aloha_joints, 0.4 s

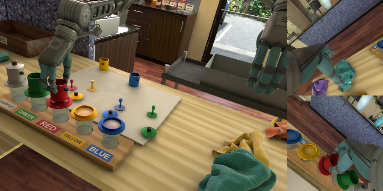R joints 33 25 -28 66 30 -52 6, 675 -289 154, 0 -1 -100, 99 13 0, 43, tips 15 16 124, 25 74 126, 6 74 125, -10 43 56. L joints 61 50 -69 104 41 -70 56, 596 207 323, 0 0 -100, -100 0 0, 96, tips 15 12 123, 21 -106 124, 4 -106 125, -13 -107 122. Torso joints 547. Camera 1085 153 471, -81 -32 -49, -44 88 15
[1.057, 0.864, -1.212, 1.819, 0.723, -1.213, 0.977, 1.00, 0.015, 0.012, 0.123, 0.021, -0.106, 0.124, 0.004, -0.106, 0.125, -0.013, -0.107, 0.122, 0.577, 0.437, -0.488, 1.144, 0.532, -0.902, 0.108, 0.45, 0.015, 0.016, 0.124, 0.025, 0.074, 0.126, 0.006, 0.074, 0.125, -0.010, 0.043, 0.056, 0.547]

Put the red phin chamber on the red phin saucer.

[1.057, 0.864, -1.212, 1.819, 0.723, -1.214, 0.977, 1.00, 0.015, 0.012, 0.123, 0.021, -0.106, 0.124, 0.004, -0.106, 0.125, -0.013, -0.107, 0.122, 0.573, 0.430, -0.491, 1.122, 0.536, -0.879, 0.094, 0.30, 0.016, 0.032, 0.122, 0.024, 0.066, 0.124, 0.006, 0.066, 0.123, -0.010, 0.043, 0.056, 0.547]
